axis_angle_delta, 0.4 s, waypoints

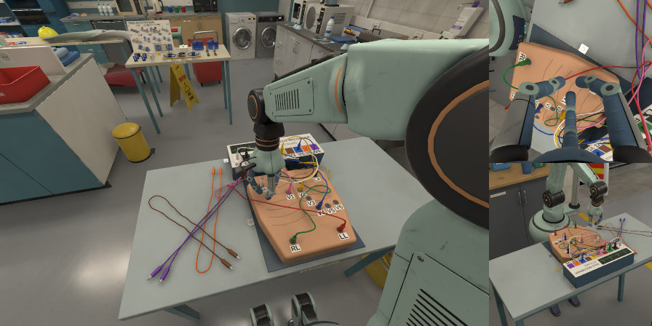R 349 59 144, -24 0 -97, 97 -4 -24, 20, tips 0 -18 147, 16 9 147, -15 9 146. Base. Head -13 46. Camera 56 192 587, 68 -16 -72, -22 -97 0

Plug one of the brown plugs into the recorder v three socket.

position: -3.8 11.0 -3.2; rotation: -0.08 0.66 0.75 28.4; gripper: 2.0; thumb: 0.0 0.0 0.0; index: 0.0 0.0 0.0; middle: 0.0 0.0 0.0
base: 0.0 0.0 0.0
head: 0.1 0.0
